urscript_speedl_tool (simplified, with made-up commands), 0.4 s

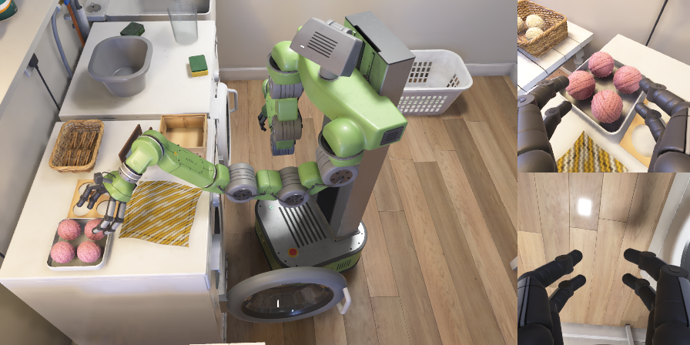R 63 1493 1444, -1 100 3, -98 0 -19, 50, tips 18 -33 146, 18 33 147, -18 33 147, -18 -33 146. L -448 964 587, -65 57 -49, -60 0 80, 86, tips 18 51 146, 18 -51 146, -18 -51 147, -18 52 147. Base. Camera 1914, 0 79 61, 100 0 0

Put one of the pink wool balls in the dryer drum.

right: speedl(in_tool([0.000, 0.000, 0.000, 0.00, 0.00, 0.00]), a=5)
right: rq_move(153)
right: set_thumb([0.000, 0.000, 0.000])
right: set_index([0.000, 0.000, 0.000])
right: set_middle([0.000, 0.000, 0.000])
right: set_ring([0.000, 0.000, 0.000])
left: speedl(in_tool([-0.039, 0.013, 0.067, 0.00, 0.00, 0.00]), a=5)
left: rq_move(140)
left: set_thumb([0.000, -0.036, 0.001])
left: set_index([0.000, 0.043, 0.000])
left: set_middle([0.000, 0.039, 0.000])
left: set_ring([0.000, -0.035, 0.000])
set_base([0.000, 0.000, 0.000])
